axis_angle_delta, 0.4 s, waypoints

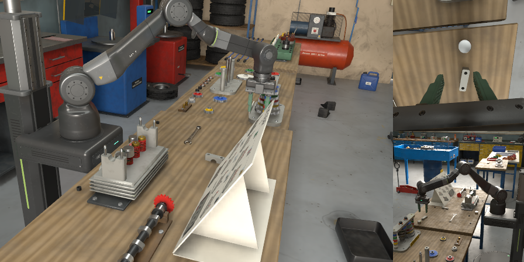R 661 331 921, 0 -1 -100, 100 1 0, 53. Base. Camera 797 -1052 1400, -25 88 -40, 96 29 5

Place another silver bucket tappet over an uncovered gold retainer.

position: 2.5 4.3 -3.4; rotation: 0.84 -0.54 0.06 0.4
